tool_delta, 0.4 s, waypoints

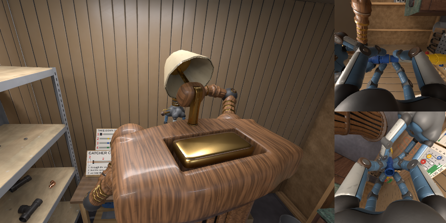R 76 533 948, -1 100 -1, 9 1 100, 31, tips 0 -27 179, 24 1 179, -1 24 178, -26 0 178. L 69 596 944, 100 0 7, 5 70 -71, 33, tips 0 24 178, 29 1 178, -1 -29 178, -24 -2 178. Base. Camera 1127, 2 39 92, 100 -5 0

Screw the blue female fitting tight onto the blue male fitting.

R500497501499499402506t500498501i506499500m501505501r496500500 L500501500500500500485t498491495i491491495m507514493r512510493 B500500500
